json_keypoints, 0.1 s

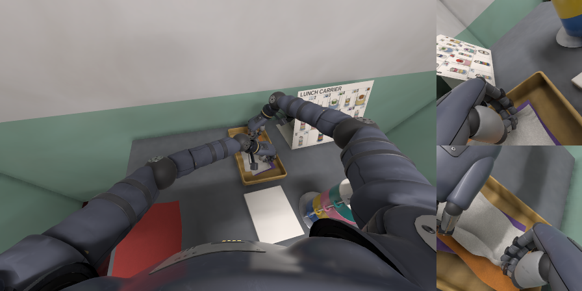R 587 -293 51, 0 -25 -97, -3 97 -25, 0, tips 15 44 122, 21 55 126, 4 53 124, -12 49 122, -28 51 109. L 436 -299 45, 1 -24 -97, -3 97 -24, 0, tips 16 -44 122, 21 -58 125, 4 -58 125, -13 -53 122, -28 -56 109. Base. Head -9 54. Camera 122 -11 665, 58 -9 -81, -15 -99 0
{"right": {"points": [586.8, -263.4, 167.0, 587.5, -303.1, 53.3, 586.8, -283.7, 48.3], "thumb": [15.0, 43.8, 122.3], "index": [20.5, 55.3, 125.8], "middle": [3.7, 52.5, 124.4], "ring": [-12.3, 49.1, 121.9], "little": [-27.8, 50.9, 109.3]}, "left": {"points": [435.3, -270.1, 161.6, 435.8, -289.3, 42.7, 436.4, -308.7, 47.6], "thumb": [16.3, -44.1, 121.6], "index": [21.2, -58.3, 124.8], "middle": [3.7, -57.9, 125.0], "ring": [-12.7, -53.0, 121.9], "little": [-27.5, -55.7, 109.3]}, "base": [0.0, 0.0, 0.000], "head": [-0.150, 0.950]}

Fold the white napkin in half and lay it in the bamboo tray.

{"right": {"points": [586.6, -266.5, 164.7, 587.2, -306.3, 51.1, 586.5, -286.9, 46.1], "thumb": [16.7, 54.4, 118.2], "index": [20.6, 44.9, 121.6], "middle": [4.0, 50.5, 123.5], "little": [-27.7, 50.9, 109.3]}, "left": {"points": [436.0, -272.3, 159.4, 436.6, -291.6, 40.5, 437.3, -311.0, 45.4], "thumb": [16.3, -52.2, 118.4], "index": [20.4, -51.1, 122.5], "middle": [4.0, -54.4, 123.5], "little": [-27.4, -55.7, 109.3]}, "head": [-0.150, 0.947]}
